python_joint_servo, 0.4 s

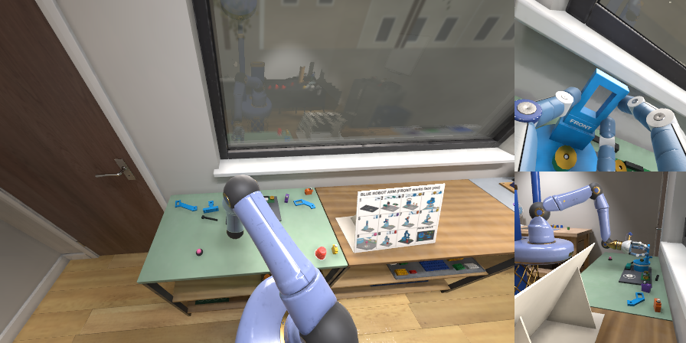R joints -31 62 0 109 -144 77 -97, 653 191 941, 99 -6 -10, -6 -100 3, 39, tips 0 -32 149, 17 21 152, -15 19 152. Torso joints 592. Base. Camera 23 145 1623, 75 -6 -66, -8 -100 0
arm.servo_j([-0.543, 1.077, -0.002, 1.907, -2.521, 1.345, -1.692])
arm.gripper.move(0.039)
arm.move_thumb(0.000, -0.032, 0.149)
arm.move_index(0.017, 0.021, 0.152)
arm.move_middle(-0.015, 0.019, 0.152)
torso.move(0.592)
base.move(0.000, 0.000, 0.000)

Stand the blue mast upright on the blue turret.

arm.servo_j([-0.541, 1.077, -0.004, 1.906, -2.519, 1.343, -1.695])
arm.gripper.move(0.058)
arm.move_thumb(0.000, -0.047, 0.144)
arm.move_index(0.027, 0.021, 0.150)
arm.move_middle(-0.024, 0.018, 0.150)
